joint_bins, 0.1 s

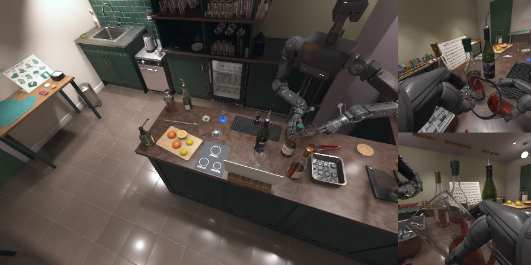R joints 12 1 -58 99 -48 -49 107, 472 149 115, 51 65 -57, 86 -33 39, 81, tips 12 -15 102, 17 82 106, 3 81 107, -11 80 103, -24 81 89. L joints 2 73 -11 126 66 -40 44, 463 247 201, 9 -49 -87, -99 7 -14, 24, tips 13 -21 104, 20 -58 105, 5 -58 105, -9 -35 47, -18 -35 43. Torso joints 923. Base. Camera 1396 332 1141, -36 -50 -79, -73 68 -10

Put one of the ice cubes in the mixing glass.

128 128 128 128 128 128 128 216 128 128 128 128 128 128 128 128 128 128 128 128 128 128 128 127 129 129 128 129 129 128 28 128 128 128 128 128 128 128 128 128 128 128 128 128 128 128 128 128 128 128
